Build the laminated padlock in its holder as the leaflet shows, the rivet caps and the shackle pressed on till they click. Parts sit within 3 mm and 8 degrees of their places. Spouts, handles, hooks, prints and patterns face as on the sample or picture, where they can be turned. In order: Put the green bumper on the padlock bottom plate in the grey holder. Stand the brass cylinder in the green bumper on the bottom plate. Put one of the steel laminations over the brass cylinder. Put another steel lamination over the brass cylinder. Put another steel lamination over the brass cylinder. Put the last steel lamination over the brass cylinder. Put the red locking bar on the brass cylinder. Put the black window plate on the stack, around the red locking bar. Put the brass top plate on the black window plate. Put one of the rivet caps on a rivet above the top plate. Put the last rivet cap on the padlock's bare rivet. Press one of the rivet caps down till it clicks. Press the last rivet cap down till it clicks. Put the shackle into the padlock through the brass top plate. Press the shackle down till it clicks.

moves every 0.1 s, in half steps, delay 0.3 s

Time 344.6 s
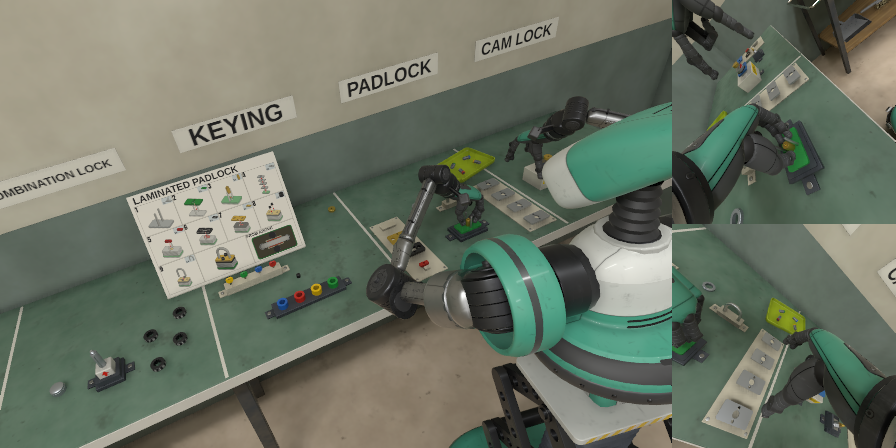C539 R612670508500600501458499591096t515488623i524605624m506606625r490540566l479539560e698638448 L568698488502600503409503459019t515470624i524436626m506436625r490460566l478461559e507679411

R500498500500500500500
R500500500t500502500i500496501m500498500
R500508500t500507501i500490501m500493500 L500492500
R500518500t500512501i500486501m500488500 L500480500
R500538500t500514501i500488500m500488500 L500458500
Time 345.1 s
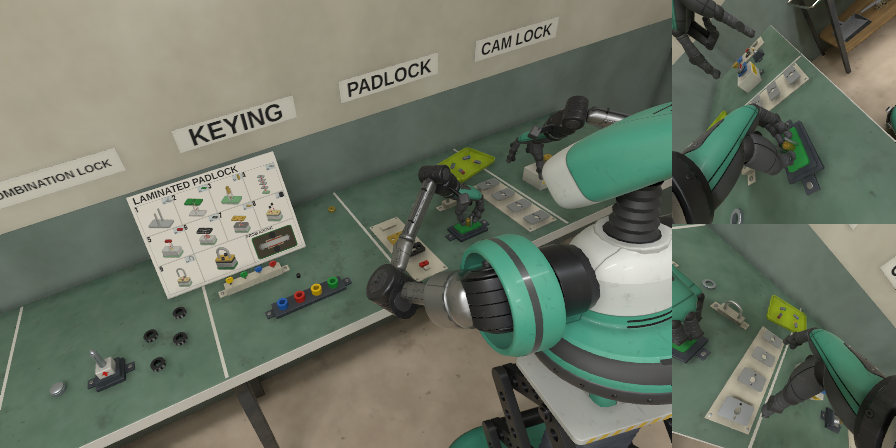C539 R612670508500600500459500591096t515488623i524605624m506606625r490540566l479539560e698638448 L568698488502600503409503459019t515470624i524436626m506436625r490460566l478461559e507679411

R500558500t500512500i500489500m500488500 L498438498
R502570498t500511500i500489500m500488500 L480428495
R502572498t500511500i500495500m500488500 L457428490
R500564498t500506500i500496500m500495500 L428440482
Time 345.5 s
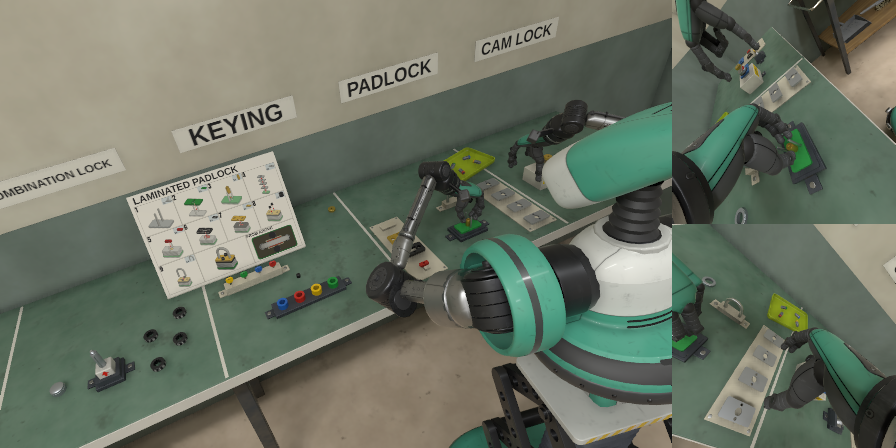C539 R612674508500600500459500591079t515500624i524591626m506595625r490540566l479539560e698639448 L568694488502600503409503459019t515470624i524436626m506436625r490460566l478461559e507677413

R498552498t500504500i500497500m500495500 L408456477498500500500
R498536498t500501500i500498500m500498500e500506500 L398468476498500502500
R498522500t501513498i500493499m500492498r500500498l500501498 L398470478
R500510500t500501500i500499500m500499500r500501500l500500499 L408472479498500502500
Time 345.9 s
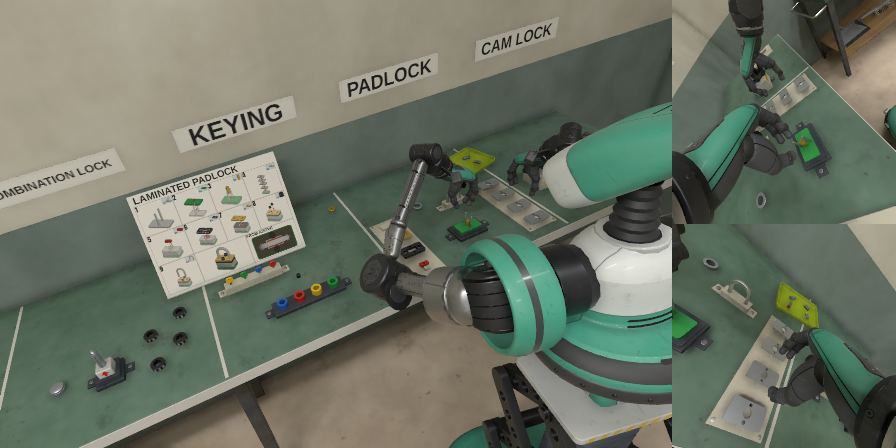C539 R612688508500600500459500591055t515512624i524582626m506582625r490540566l479539560e699645447 L560680486502600503409503459019t515470624i524436626m506436625r490460566l478461559e503672413

Rr500500501 L420474481
R502500500r500500501l500500501 L435480485498500502500
L449484489497500504500
L465490491
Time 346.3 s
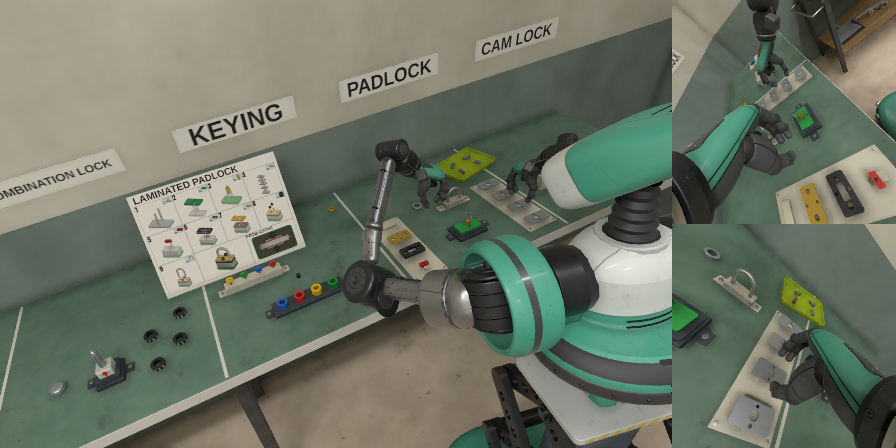C539 R612694508500600500459500591042t516520624i524576625m506576624r490540565l479539559e699646447 L539673482502600502409502459019t515470624i524436626m506436625r490460566l478461559e494668407

L478492495498500502500
hold
L496498499
hold
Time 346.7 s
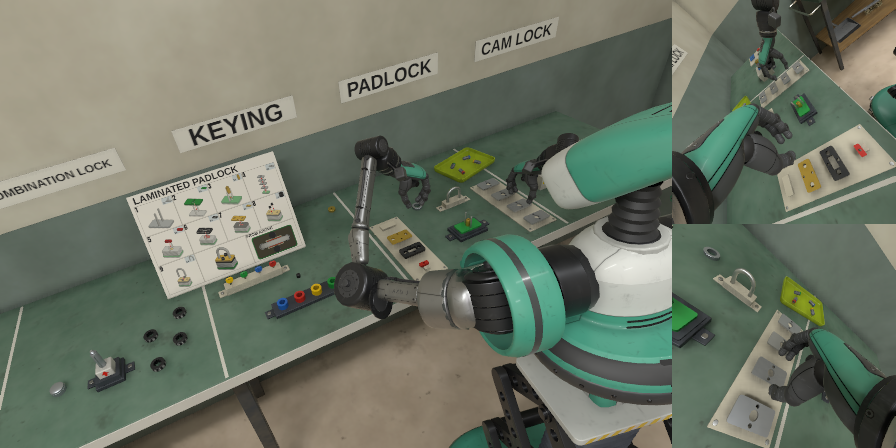C539 R612694508500600500459500591050t515514624i524579626m506579625r490540566l479539560e699646447 L528670479500600501409501459019t515470624i524436626m506436625r490460566l478461559e490666404

hold
R498506500t500502500i500499500m500499500
R498514500
R500524500
R500530500
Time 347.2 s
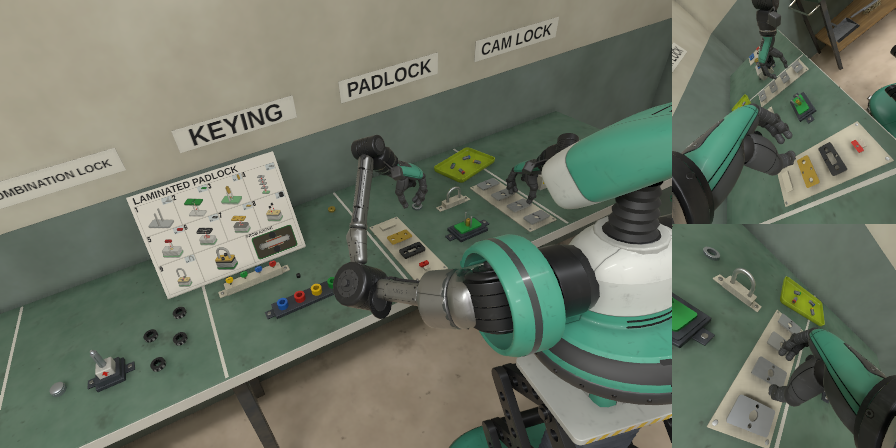C539 R612694508500600500459500591050t515514624i524579626m506579625r490540566l479539560e699646447 L526669479500600500409500459019t515470624i524436626m506436625r490460566l478461559e490665403

R500530500
R500524500
R500516500
R500510500
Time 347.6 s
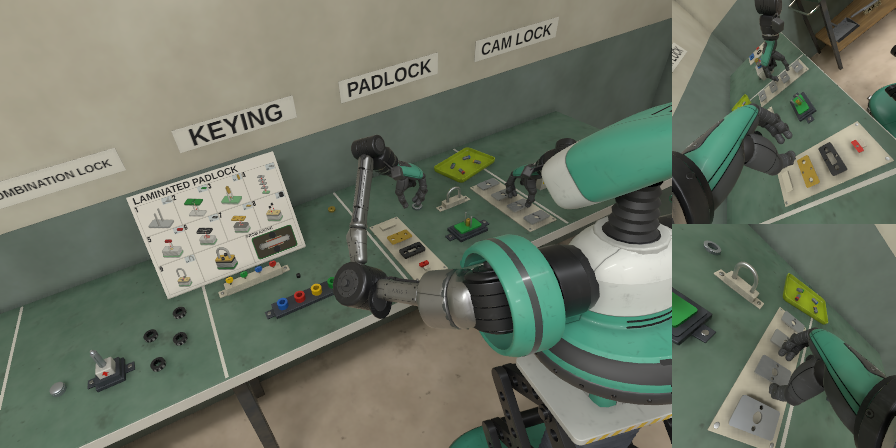C539 R612698508500600500459500591047t515516624i524578626m506578625r490540566l479539560e698647447 L526669479500600500409500459019t515470624i524436626m506436625r490460566l478461559e490665403

hold
hold
Rt500503500i500497500m500497500
Rt500508500i500491500m500492500
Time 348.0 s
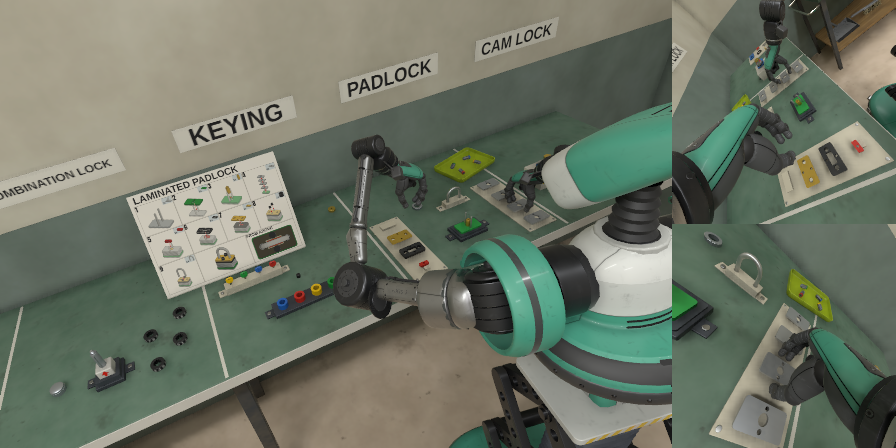C539 R612702508500600500459500591047t515516624i524578626m506578625r490540566l479539560e698649447 L526669479500600500409500459019t515470624i524436626m506436625r490460566l478461559e490665403

Rt500505500i500494500m500494500
Rt500506499i500497499m500497499r500500499l500500499
Rt501511498i500496499m500496499r500500497l501500497
Rt501517496i499492498m500493498
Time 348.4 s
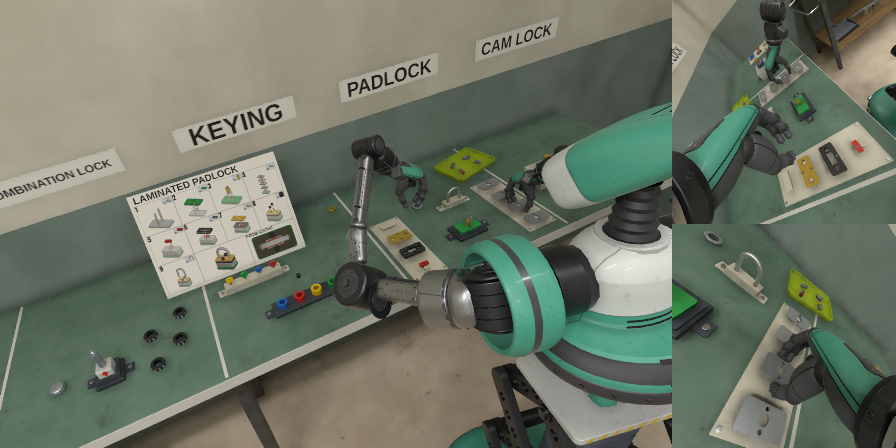C539 R612703508500600500459500591041t515519624i524574626m506575625r490540566l479539560e698649447 L526669479500600500409500459019t515470624i524436626m506436625r490460566l478461559e490665404

Rm500492498r500500497l501501497
Rt501515496i499491498m500491497r500500497l501500497
Rl500500498
Ri499491498r500500497l500500498
